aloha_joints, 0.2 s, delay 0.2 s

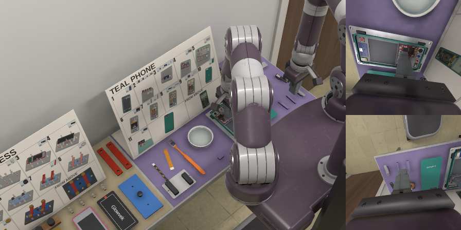R joints 20 15 49 115 34 1 -54, 283 -269 91, 0 1 -100, 0 100 1, 0. L joints -38 55 18 89 0 18 -53, 386 -62 29, 0 0 -100, 100 -1 0, 0. Torso joints 794. Base. Camera -296 679 1401, 48 -35 -81, -63 -77 -4
[-0.655, 0.962, 0.313, 1.554, 0.003, 0.307, -0.926, 0.00, 0.352, 0.265, 0.862, 2.005, 0.589, 0.017, -0.938, 0.00, 0.794, 0.000, 0.000, 0.000]

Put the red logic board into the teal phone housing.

[-0.656, 0.932, 0.312, 1.575, 0.005, 0.317, -0.928, 0.00, 0.350, 0.262, 0.866, 2.005, 0.590, 0.017, -0.937, 0.00, 0.794, 0.000, 0.000, 0.000]
